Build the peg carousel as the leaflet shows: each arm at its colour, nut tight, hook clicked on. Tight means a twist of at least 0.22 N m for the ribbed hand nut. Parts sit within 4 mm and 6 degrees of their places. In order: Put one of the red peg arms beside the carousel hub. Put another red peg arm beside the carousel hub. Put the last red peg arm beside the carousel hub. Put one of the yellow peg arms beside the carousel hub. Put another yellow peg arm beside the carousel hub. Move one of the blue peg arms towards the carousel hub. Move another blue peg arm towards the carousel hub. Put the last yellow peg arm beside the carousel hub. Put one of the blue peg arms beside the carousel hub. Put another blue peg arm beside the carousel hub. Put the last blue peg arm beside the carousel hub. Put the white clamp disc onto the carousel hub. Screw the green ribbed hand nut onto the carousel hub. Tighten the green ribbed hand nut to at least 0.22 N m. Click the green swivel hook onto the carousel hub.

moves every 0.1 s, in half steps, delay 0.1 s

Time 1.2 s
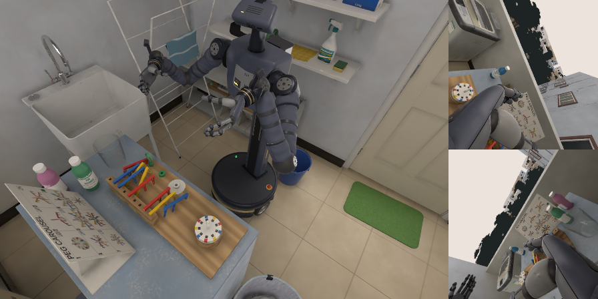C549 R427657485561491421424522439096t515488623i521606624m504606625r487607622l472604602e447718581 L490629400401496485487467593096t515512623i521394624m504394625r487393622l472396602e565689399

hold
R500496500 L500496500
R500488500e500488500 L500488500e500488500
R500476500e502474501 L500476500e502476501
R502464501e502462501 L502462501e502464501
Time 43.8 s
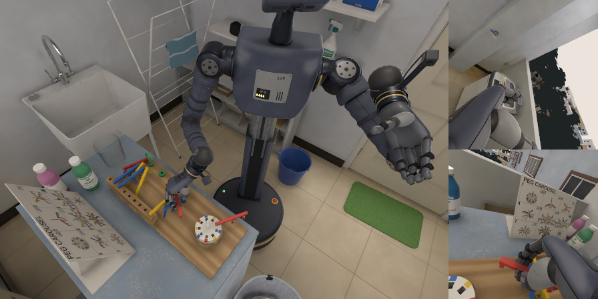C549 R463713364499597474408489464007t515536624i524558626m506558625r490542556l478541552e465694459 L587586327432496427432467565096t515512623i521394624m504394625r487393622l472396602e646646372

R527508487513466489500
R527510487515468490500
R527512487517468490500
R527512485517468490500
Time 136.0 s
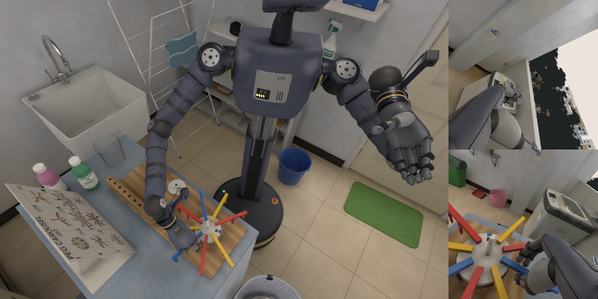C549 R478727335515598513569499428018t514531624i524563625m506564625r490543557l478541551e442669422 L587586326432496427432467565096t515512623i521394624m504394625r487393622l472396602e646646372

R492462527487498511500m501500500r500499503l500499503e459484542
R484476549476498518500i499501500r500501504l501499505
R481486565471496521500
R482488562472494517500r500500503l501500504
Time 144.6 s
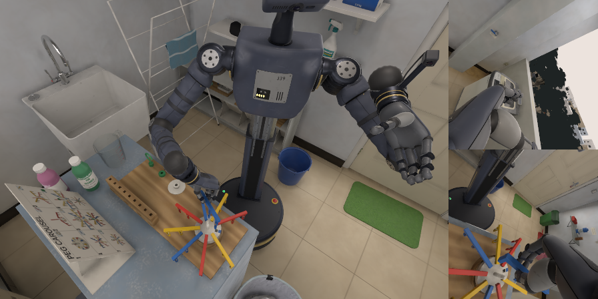C549 R491693358501594466584518551007t515535624i524556625m506557625r490542556l478542551e442671425 L587586326432496427432467565096t515512623i521394624m504394625r487393622l472396602e646646372

R530502475496464499500e508474457
R528506475496464499500e514478458
R527508477497464497500e515478461
R526512476497464495500e515478463
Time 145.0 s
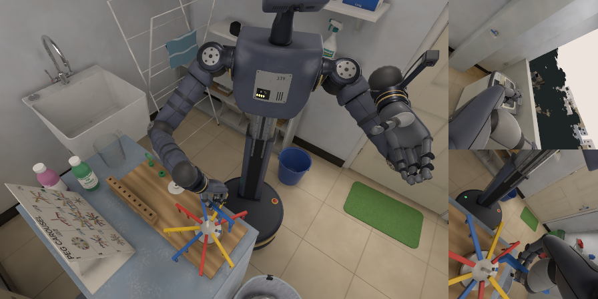C549 R498694353510593465567520571007t515535624i524556625m506557625r490542556l478542551e445666415 L587586326432496427432466565096t515512623i521394624m504394625r487393622l472396602e646646372

R526514476498464493500i497488495r500501499e521484464
R525522478498464493500
R525532478500466492500
R521554479500470492500
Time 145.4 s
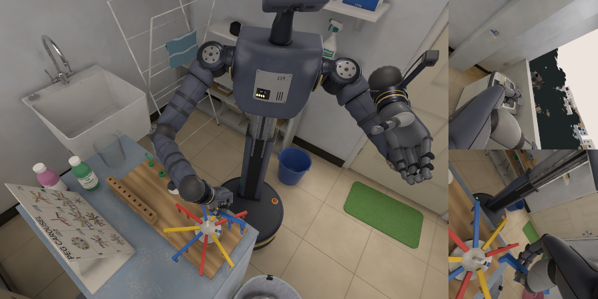C549 R504697348523592468547519587007t515535624i523556625m506557625r490543556l478542551e449662407 L587586327432496427432467565096t515512623i521394624m504394625r487393622l472396602e646646372

R516574482500474494500
R509582492
R502576499500496500500
R499554502
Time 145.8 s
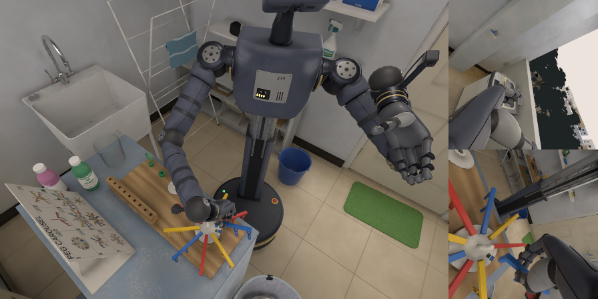C549 R508711344533591474531516594007t515535624i523556625m506556625r490543556l478542551e457665403 L587587326432496427432466565096t515512623i521394624m504394625r487393622l472396602e646646372

R499528502
R500510500
hold
R500500500
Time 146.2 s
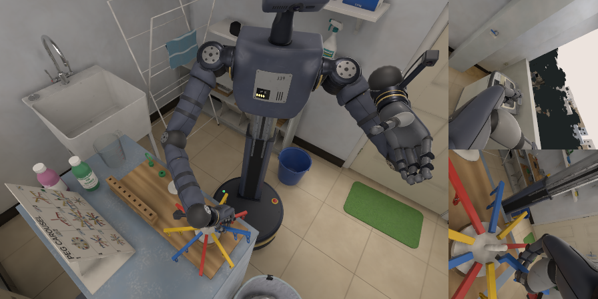C549 R508720344533591474531516594007t515535624i523556625m506556625r490543556l478542551e459667404 L587586327432496427432467565096t515512623i521394624m504394625r487393622l472396602e646646372

hold
hold
R499506504501496498500
R498512506499492496500
R498512506499494496500
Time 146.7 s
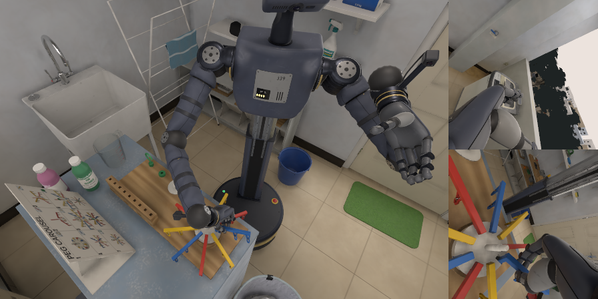C549 R508720345534590474529516594007t515535624i523556625m506556625r490543556l478542551e459667404 L587586327432496427432467565096t515512623i521394624m504394625r487393622l472396602e646646372

R499508504501498498500
R500504506
R502500507502498501500
R497498503507498498500
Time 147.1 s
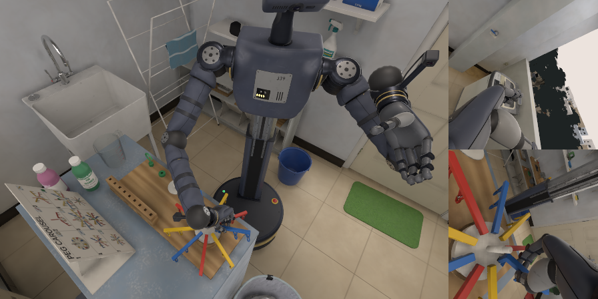C549 R508722346536590475528515595007t515535624i523556625m506557625r490543556l478542551e459668405 L587586326432496427432466565096t515512623i521394624m504394625r487393622l472396602e646646372

R497498497516496496500
R499504489524496505500
R508506488529496515500e559462440
R512508489524498524500e558458442
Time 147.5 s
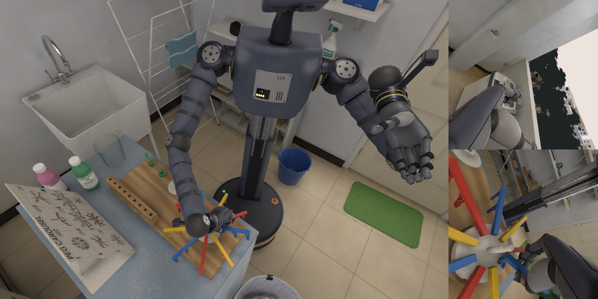C549 R507722345535593488525503597007t514535624i523556625m506557625r490543556l478542551e463665400 L587586327432496427432467565096t515512623i521394624m504394625r487393622l472396602e646646372

R511510491517498528500e553464455
R505510495509500519500e535478473
R501506496502500509500e516488488
R498504499
